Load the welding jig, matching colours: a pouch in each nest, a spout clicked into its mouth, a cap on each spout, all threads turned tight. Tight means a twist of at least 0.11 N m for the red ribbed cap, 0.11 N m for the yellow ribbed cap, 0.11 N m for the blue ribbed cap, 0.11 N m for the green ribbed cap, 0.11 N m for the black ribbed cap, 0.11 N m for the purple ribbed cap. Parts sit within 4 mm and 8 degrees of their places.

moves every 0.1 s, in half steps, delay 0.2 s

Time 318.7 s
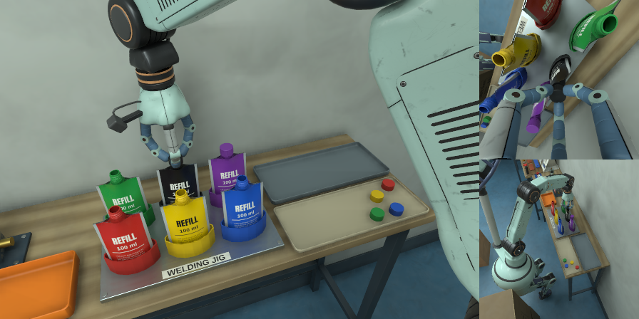C536 R465585374500600500477500597021t500481645i514507645m482510645e526497319

R502504501500610500500
R502504501501608498500
R502504501501610498500
R500504500501612498500
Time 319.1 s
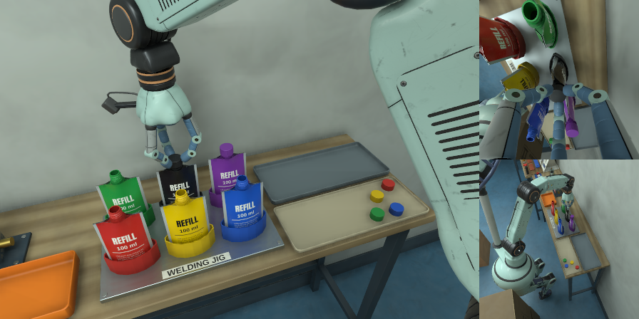C536 R465585374500600500556500583021t500481646i514507645m482510645e527497319

R500504500500612500500
R501502498500610500500
R503502500501608498500t499520490i481488488m524483483
R501502498501602498500
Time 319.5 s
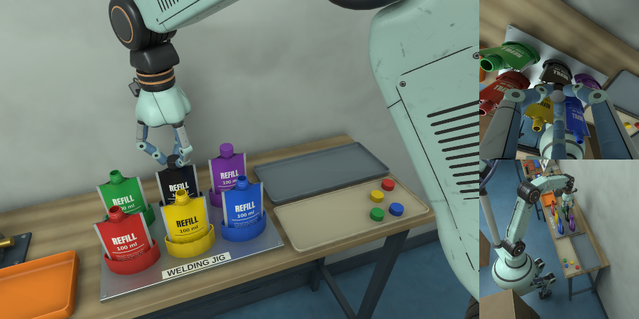C536 R465585374500600500597500524021t500481646i514507645m482510645e526497319

R500502500500566500500
hold
R500502500498504499500
hold
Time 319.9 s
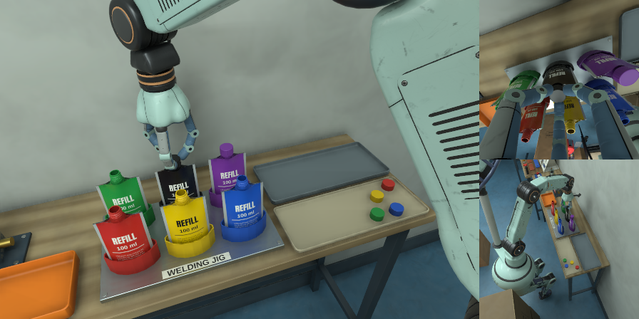C536 R465585374500600501587501451021t500481646i514507646m483510645e527497318

hold
Rt499515493i485492492m519486488
R501500498500498500500t500505498i495497498m507495497
R500500500500494500500t500499500i501500500m499500500
R500500500500486500500t500497500i502501500m497501500
